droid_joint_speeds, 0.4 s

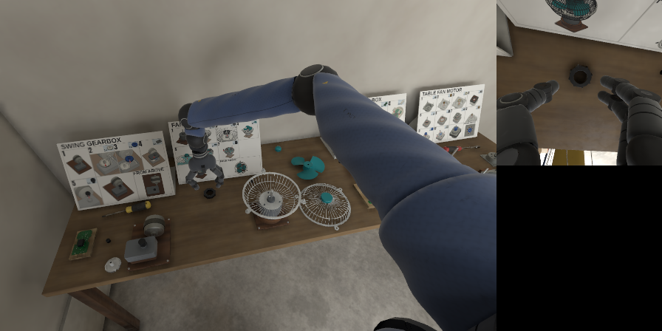R joints 85 11 -112 71 -67 2 -121, 858 -1 77, 0 -2 -100, 4 -100 2, 72, tips 0 -48 176, 15 46 178, -15 46 178. Torso joints 890. Base. Camera 139 -22 888, 69 -16 -71, -23 -97 0

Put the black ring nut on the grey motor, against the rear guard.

[-0.02, -0.01, -0.01, -0.02, 0.01, 0.00, -0.01, 0.52, 0.000, 0.000, 0.000, 0.000, 0.000, 0.000, 0.000, 0.000, 0.000, -0.001, 0.000, 0.000, 0.000]
